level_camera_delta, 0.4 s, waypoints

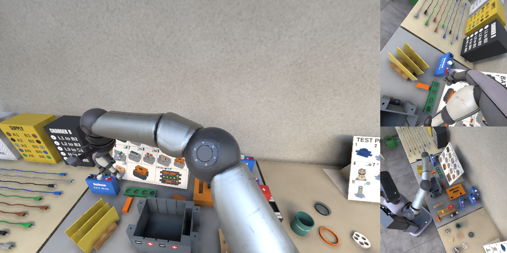R -252 384 331, 32 94 -15, -78 35 52, 81, tips 13 -11 103, 20 89 104, 5 90 105, -9 34 56. Base. Head -18 32. Camera 669, 0 53 85, 100 0 0

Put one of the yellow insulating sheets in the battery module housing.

R391455467516490538500t500500500i500500500m500500500r500500500 B500500500
